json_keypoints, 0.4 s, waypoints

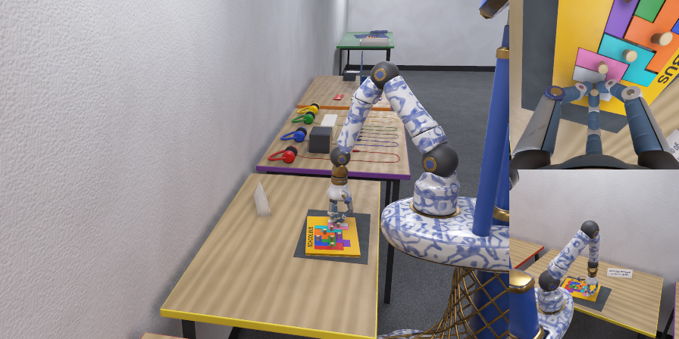R 385 -117 32, 0 1 -100, 100 -9 0, 6, tips 0 -11 145, 10 6 145, -9 5 145. Base. Camera 269 1596 899, 23 -90 -36, -97 -24 -3
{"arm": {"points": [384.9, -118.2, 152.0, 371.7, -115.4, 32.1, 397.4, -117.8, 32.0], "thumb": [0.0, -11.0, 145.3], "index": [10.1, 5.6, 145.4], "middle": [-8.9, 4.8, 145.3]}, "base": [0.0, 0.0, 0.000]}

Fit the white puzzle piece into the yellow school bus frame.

{"arm": {"points": [385.1, -117.6, 150.5, 370.5, -114.7, 30.6, 399.3, -117.4, 30.5], "thumb": [0.0, -13.5, 145.7], "index": [11.7, 6.9, 145.6], "middle": [-10.3, 6.2, 145.6]}, "base": [0.0, 0.1, 0.000]}
